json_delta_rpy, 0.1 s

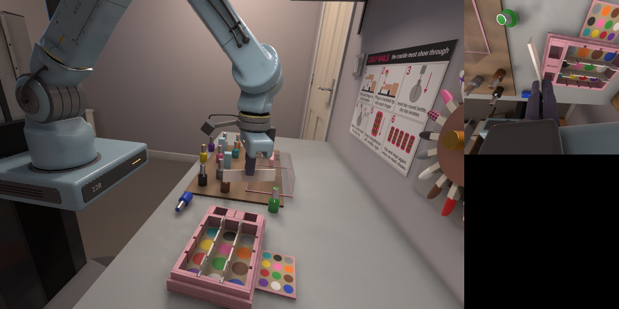R 574 -50 142, 0 0 -100, 31 -95 0, 2. Base. Camera 604 -494 342, -14 92 -36, 98 18 6

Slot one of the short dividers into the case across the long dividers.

{"arm": {"position": {"x": -3.5, "y": -20.4, "z": -1.7}, "rotation": {"roll": 0.0, "pitch": 0.0, "yaw": -3.2}, "grip": 0.00}}
